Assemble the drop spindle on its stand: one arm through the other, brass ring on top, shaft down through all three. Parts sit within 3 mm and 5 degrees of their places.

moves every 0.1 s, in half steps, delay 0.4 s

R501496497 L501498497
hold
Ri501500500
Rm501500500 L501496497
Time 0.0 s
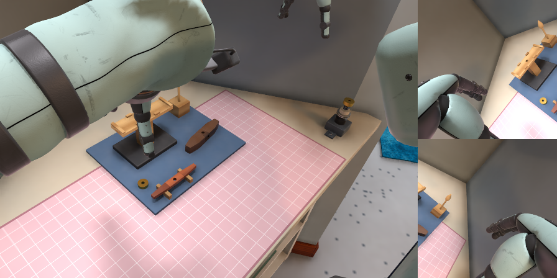C544 R549568394500600500437500577081t513490603i520589604m505590605e637537363 L479575323500600500563500423081t513510603i518411604m503410605e446546249

Ri502500500m502500500
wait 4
R499498498i500499500 L501500497m500501500
R492506498500498500500t500506501i500491501m500494500 L502508499t500494501i500506501m500506500
R482518497500496500500t500511501i500486501m500488500e485506514 L504520502t500489501i500511501m500512500
R467534496500494500500t500512501i500487500m500488500 L504538507t500488501i500512501m500512500
R452548498500490500500t500512500i500488500m500488500 L505556509t500488500i500511500m500512500
R442558499501488502500t500511500i500495500m500489500 L506570510t500489500i500511500m500512500
R436566498501488502500t500505500i500495500m500495500 L508580514t500488500i500510500m500512500
R433570497501486502500t500505500m500495500 L509584516t500488500i500511500m500511500
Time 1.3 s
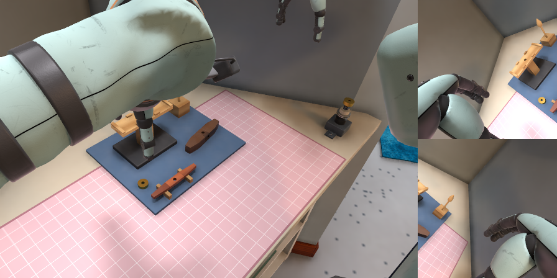C544 R546571394500600500435500576069t513498605i520577605m505581605e635538364 L479579324500600500563500423071t513502605i518420606m503419605e446547250

R433570497501486502500t500510499i500494500m500496499 L511584515t500490499i500506499m500503499
R433570497501486502500t500501500i500499500m500498500 L509574511t500501500i500502500m500501500e492558526
R433570497501486502500t500507499i500497499m500496499 L508562509t500499500i500502500m500502500
R439572498501488502500t500497500i500502500m500500501 L506544506t501488497i500509498m500505499
R445578497501490502500m500501500 L504526502t500499500i500502500m500502500
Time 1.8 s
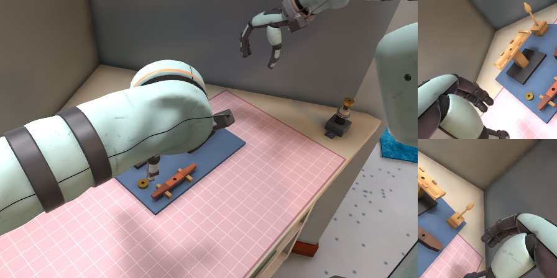C544 R529590394501600500427500568046t513510605i520568605m505569605e623538370 L481600328500600500564500423036t513485605i518436606m504437605e443557256

R454584497501490502500e438534520 L503512501t500491498i500506499m500503499
R464586498501492502500m500501500e446538518 Lt499505501i500496501m500499501
R481582499e459542517 L501496497500502500500
R496574500 Lt500505501m500499501
R502554499 Li500499500
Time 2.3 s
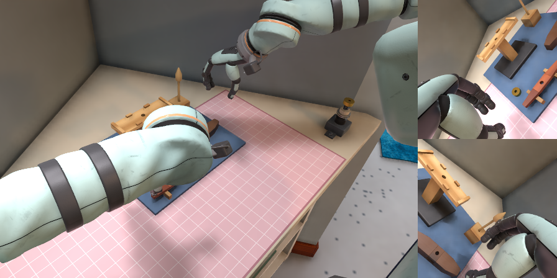C544 R512611394501600500419501559043t513512604i520567605m505567605e605544377 L482614331500600500563500423025t513479604i518442605m504440605e442567261

R503534498
R501514497
hold
hold
hold
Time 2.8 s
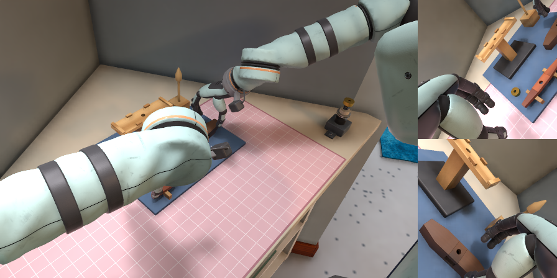C544 R509630394500600500418500557044t513511604i520567605m505568605e596553380 L482614331500600500563500422030t513482604i518439605m504439605e442568261

hold
hold
R503494498 L503496498
L502494496
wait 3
R501508497t500505500i500495500m500495500
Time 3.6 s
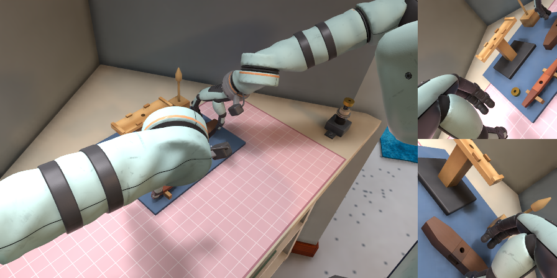C544 R509631394500600500418500557044t513511604i520567605m505568605e595554381 L482614331500600500563499422030t513482604i518440605m504439605e442568261

R501520497
R501524497t500505500i500495500m500495500 L502498499
R501520497498500501500t500504500i500495500m500495500
R502512499t500504500i500495500m500495500
R502502499t500504500i500495500m500495500
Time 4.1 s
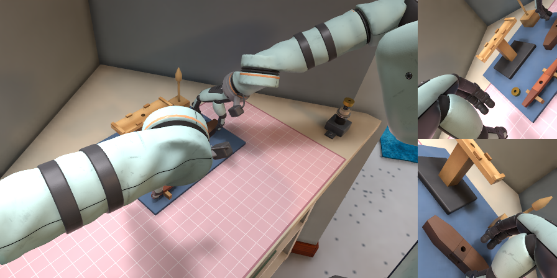C544 R509633393500600500418500557040t513513604i520565605m505565605e595555381 L482614331500600500563500422030t513482604i518440605m504439606e442567261

Rt500504500i500495500m500495500
Rt500504500i500495500m500495500
Rt500499500i500495500m500495500
Rt500503499i500498499m500499499
Rt500509498i499497499m500498498
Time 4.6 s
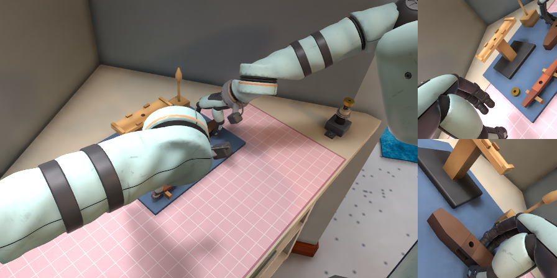C544 R509637394500600499418500557026t513519604i520557605m505558605e594558382 L482614331500600500563500422030t513482604i518440605m504439605e442567261

Rt501515497i499496499m500496498
R501494497t501515496i499494498m500495498
R501490497i499493498m500493498
R501478497t501513497i499492498
R502464499
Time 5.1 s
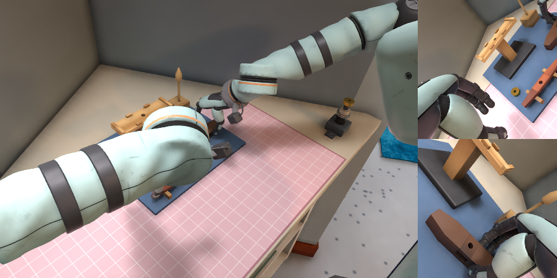C544 R509637394500600500418500557023t513520604i520555605m505555605e594558382 L482614331500600500563500422030t513482604i518440605m504439605e442567261

R502440499
R501418497
R500404496
R493400495501500497500
R461418488499504494500
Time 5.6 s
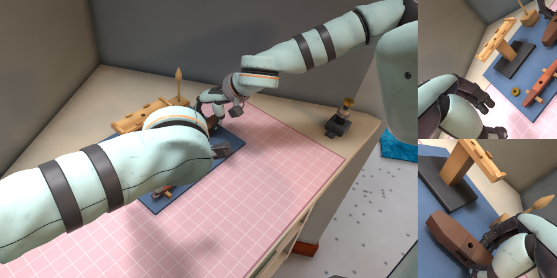C544 R509631394500600500418500557022t513521604i520555605m506555605e595555381 L482614331500600500563499422030t513482604i518440605m504439605e442567261

R427444482497508490500
R405472479495512487500
R397492474495512487500
R403500473496512489500
R420502477497510490500
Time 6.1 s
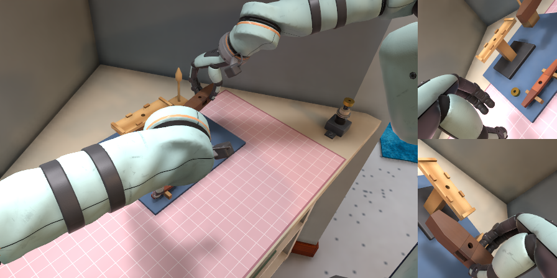C544 R503609392502600499419503559021t513521604i520555605m506555605e595544377 L482613331500600500563500422030t513482604i518440605m504439606e442567261

R447508485499506494500
R472512491499504498500t502514497
R491508496
hold
hold
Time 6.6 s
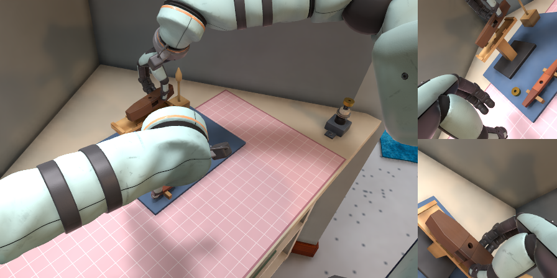C544 R479607385514599493426516566021t513521604i520555605m506555605e566546367 L482614331500600500563500422030t513482604i518440605m504439605e442567261

hold
hold
hold
R503498501
hold
R504498500
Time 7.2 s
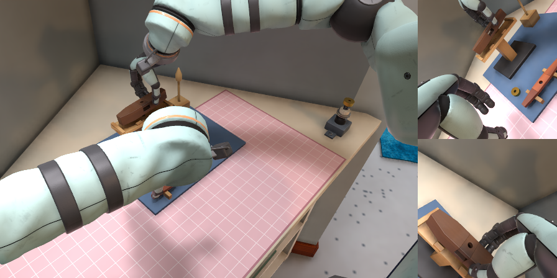C544 R476609385514599492427516567021t513521605i520555606m506555605e561549365 L482614331500600500563500422030t513482604i518440605m504439606e442567261

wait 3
R502500499498500501500
R503506501495502503500
R503508501
R502506499
R499504498
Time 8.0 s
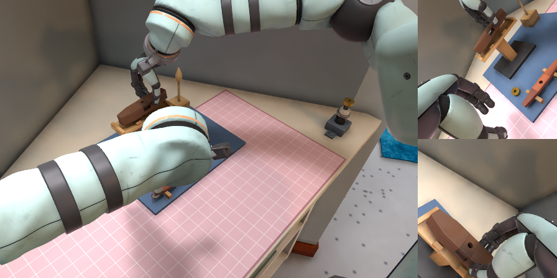C544 R476610385514599492427516567021t513521605i520555606m506555605e561549365 L482614331500600500563500422030t513482604i518440605m504439605e442567261

R495500499501500502500
R498500497505500509500
R504500495508500514500
R509502495508500518500
R509502495507500517500e521492509
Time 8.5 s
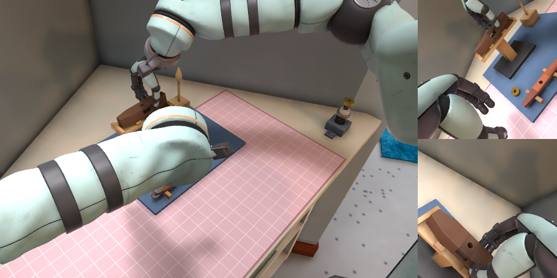C544 R476612385513599490428517567021t513521605i520555606m506555605e561551366 L482614331500600500563500422030t513482604i518440605m504439606e442567261

R507500496504500511500e511492503
R506498499503500505500e506500503
R505498497
hold
hold
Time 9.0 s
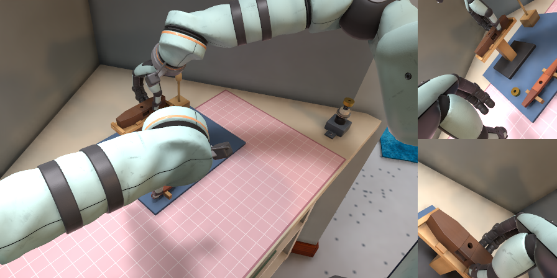C544 R476613385501600496427504568021t513520605i520554605m506554605e565549368 L482614331500600500563499422030t513482604i518440605m504439606e442568261

Rt501511497i500495499m499496499
R503496498501500502500t500504500i500498500m500499500
Rt500499500i500501500m500501500
Rt500499500
R502498499t500498500i500502500m500502500
Rt500498500i500502500m500502500
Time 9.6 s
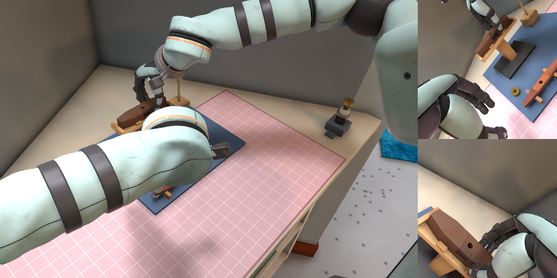C544 R476613385499600497427501568022t513520605i520554606m505555605e566548368 L482614331500600500563500422030t513482604i518440605m504439606e442567261

Rt500495500i500507500m500506500
Rt500491500i500511500m500510500
Rt500494500m500509500
hold
hold
hold
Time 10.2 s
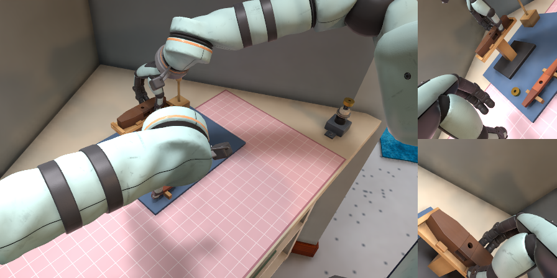C544 R476613385498600497427500568030t513517605i520559606m506559605e567548369 L482614331500600500563500422030t513482604i518440605m504439606e442567261

R503494498 L503496501
R503482498 L509500511
R506468499 L519502524501498502500
R522460506500496500500 L531506545
R544460512500488500500 L541510562500498500500
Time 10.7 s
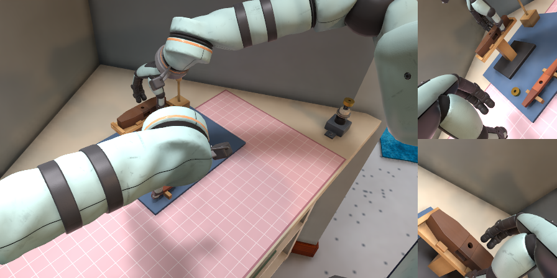C544 R476613385498600497426500568044t513511605i520568606m506568606e567548369 L482614331500600500563500422030t513482604i518440605m504439606e442567261

R573482518502482499500 L547512570500496500500
R594506522503478498500 L549514573
R596516523503476498500 L548518574503498501500
R585516520501478497500 L545524569503498501500
R564512514501484497500 L535540552502498499500
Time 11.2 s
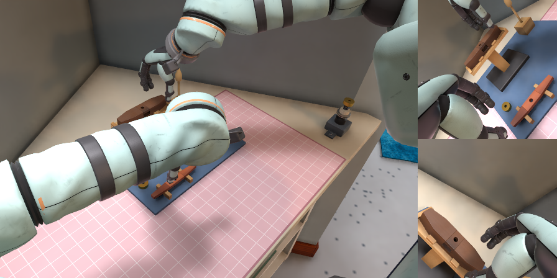C544 R483606387498600498423500563044t513511605i520568606m506568606e573544370 L488616342500600499564499423030t513482604i518440605m504439606e447568272

R539506507501490497500 L522552534
R519502501499494498500 L509548516
L504536502
R501496497 L501518497
hold
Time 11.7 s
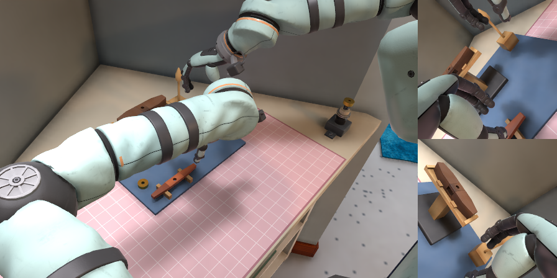C544 R504610393499600500412499548044t513511605i520568606m506568606e595545377 L499625360500600499566499425030t513482604i518440605m504439606e460574290

hold
L501498497
hold
hold
R498498497 L500496496
R497498495
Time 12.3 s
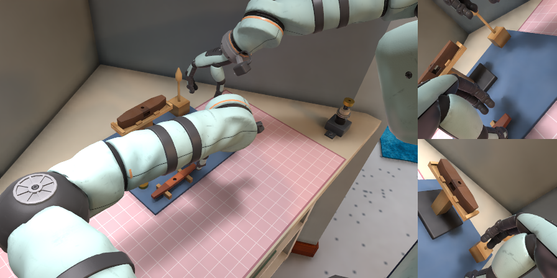C544 R505610393500600500411500546044t513511605i520568606m506568606e598546377 L500631362500600500566500425030t513482604i518440605m504439606e462580292

hold
R500496496
hold
hold
L499508498t500495500i500505500m500506500
L497520499
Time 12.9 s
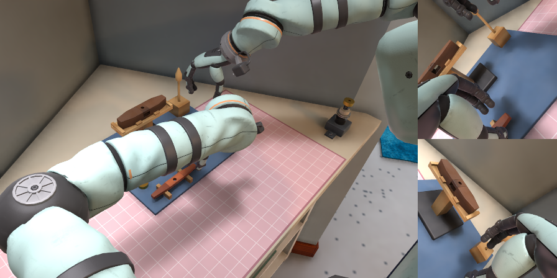C544 R505610393500600499411500547044t513511605i520568606m506568606e597546377 L500631362500600500566500425030t513482604i518440605m504439606e462580292

L499522498501498502500t500495500i500505500m500506500
L501518497t500496500i500505500m500506500
L501510497502500499500t500497500i500505500m500506500
Lt500497500i500505500m500506500
Lt500496500i500505500m500506499
Lt500496500i500505500m500506499
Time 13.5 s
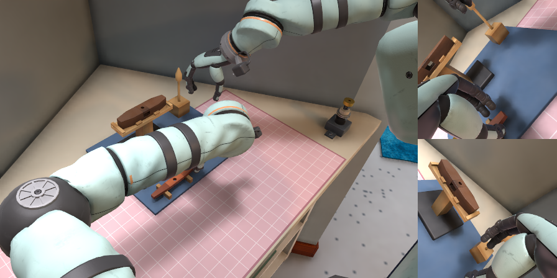C544 R505610393500600500411500547044t513511605i520568606m506568606e597546377 L500635362500600500566500425020t513477604i518444605m504445606e462582292

Lt500501500i500505500m500501500
Lt500498499i500501499m500501499
Lt500492498i500503499m500502499
Lt501486496i500505497m500504498
L501494497t501485495i499508497m500505498
